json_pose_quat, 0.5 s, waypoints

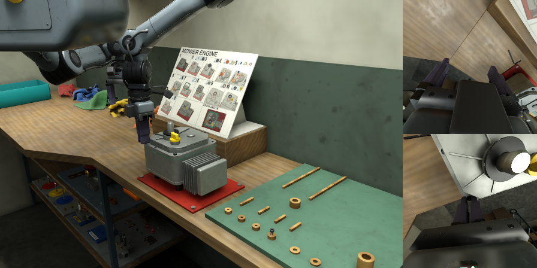R 370 29 145, -1 0 -100, -64 -77 1, 10. L 590 229 193, 0 0 -100, 0 -100 0, 94. Base. Camera -512 -499 521, 88 34 -34, 34 -94 -4
{"right": {"position": [0.370, 0.029, 0.145], "rotation": [0.001, 0.940, -0.340, -0.005], "gripper": 0.010}, "left": {"position": [0.590, 0.229, 0.193], "rotation": [0.000, 1.000, 0.000, 0.000], "gripper": 0.094}, "base": [0.000, 0.000, 0.000]}

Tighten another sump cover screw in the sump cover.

{"right": {"position": [0.376, 0.033, 0.145], "rotation": [-0.001, 0.765, -0.644, -0.003], "gripper": 0.006}}
